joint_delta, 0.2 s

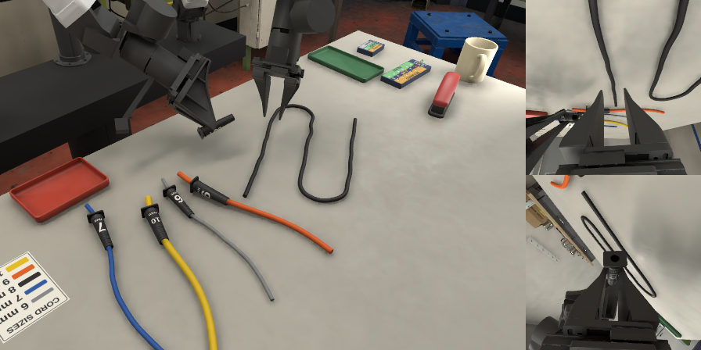R joints 40 15 128 -24 103 -42, 464 -49 65, 80 38 -47, -60 44 -67, 16. L joints 23 45 57 56 68 -38, 525 66 64, 18 -47 -86, 91 41 -3, 27. Camera 914 -521 497, -43 63 -64, 79 61 6

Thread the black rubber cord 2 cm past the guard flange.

R470487541449439416490 L522559401528509520500
